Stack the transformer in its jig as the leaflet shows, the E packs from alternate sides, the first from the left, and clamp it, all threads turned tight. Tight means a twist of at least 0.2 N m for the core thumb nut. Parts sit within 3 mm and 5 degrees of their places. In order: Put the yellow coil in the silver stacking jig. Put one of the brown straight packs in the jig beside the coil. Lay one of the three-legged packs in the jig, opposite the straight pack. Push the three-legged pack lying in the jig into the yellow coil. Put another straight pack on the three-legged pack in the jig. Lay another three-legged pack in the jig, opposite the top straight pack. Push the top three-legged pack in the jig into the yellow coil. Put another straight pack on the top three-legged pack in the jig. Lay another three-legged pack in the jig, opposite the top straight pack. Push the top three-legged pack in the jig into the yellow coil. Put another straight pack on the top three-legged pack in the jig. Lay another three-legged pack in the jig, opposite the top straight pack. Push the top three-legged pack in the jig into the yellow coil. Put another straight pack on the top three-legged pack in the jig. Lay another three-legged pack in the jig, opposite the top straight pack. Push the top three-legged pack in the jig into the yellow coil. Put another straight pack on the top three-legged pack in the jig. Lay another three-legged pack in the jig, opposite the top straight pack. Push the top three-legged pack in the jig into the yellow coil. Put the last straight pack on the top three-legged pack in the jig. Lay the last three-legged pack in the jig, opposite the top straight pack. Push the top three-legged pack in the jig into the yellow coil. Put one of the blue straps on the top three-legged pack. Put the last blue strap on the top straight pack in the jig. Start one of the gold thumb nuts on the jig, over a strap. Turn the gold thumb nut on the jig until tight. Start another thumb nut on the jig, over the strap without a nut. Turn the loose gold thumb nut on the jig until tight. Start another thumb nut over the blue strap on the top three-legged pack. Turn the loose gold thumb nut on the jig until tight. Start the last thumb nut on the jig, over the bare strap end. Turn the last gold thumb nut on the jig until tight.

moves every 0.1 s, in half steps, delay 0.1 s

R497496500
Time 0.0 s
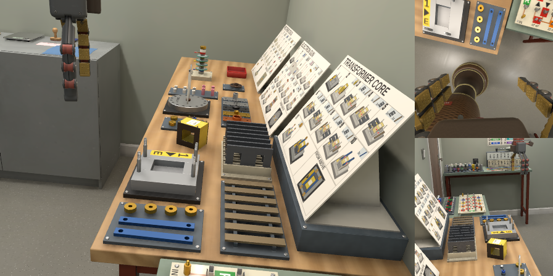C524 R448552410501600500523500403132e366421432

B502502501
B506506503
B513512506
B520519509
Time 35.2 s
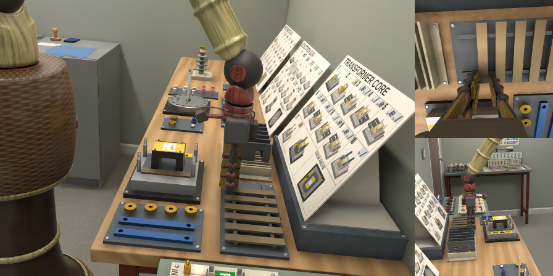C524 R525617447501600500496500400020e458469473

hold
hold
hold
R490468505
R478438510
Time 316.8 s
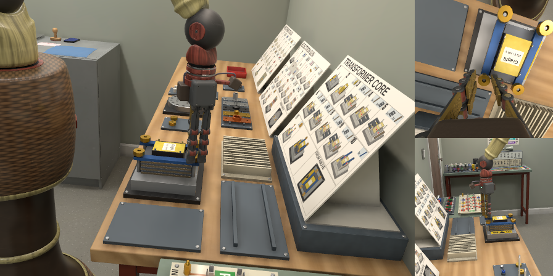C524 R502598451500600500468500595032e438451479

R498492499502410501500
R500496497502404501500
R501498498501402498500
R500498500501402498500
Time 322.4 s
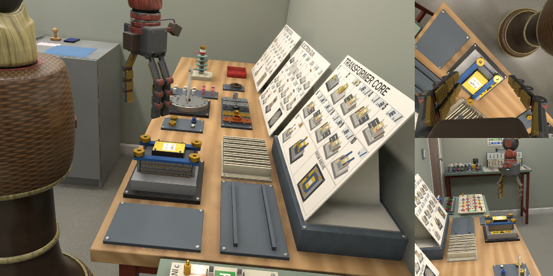C524 R471575458501600500428501569106e407429490

hold
hold
hold
R493494502
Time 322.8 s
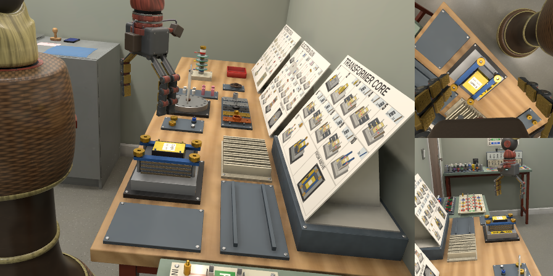C524 R472575458500600500428500569132e408429489

hold
hold
hold
hold
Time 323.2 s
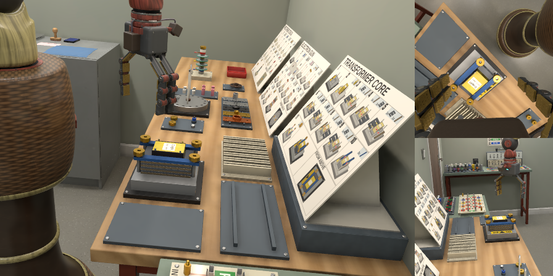C524 R472575458500600500428500569132e408429490

hold
hold
hold
hold
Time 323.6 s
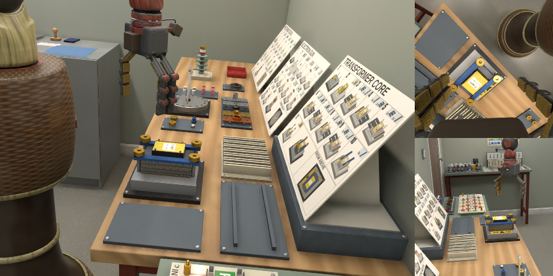C524 R472575458500600500428500569132e408429490

hold
hold
hold
hold
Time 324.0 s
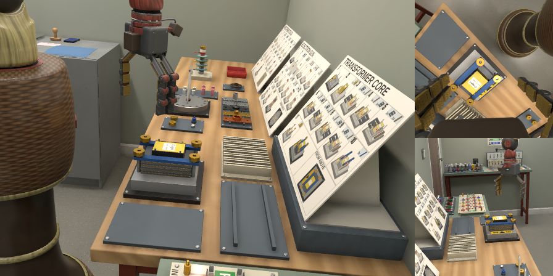C524 R472575458500600500428500569132e408429490

done
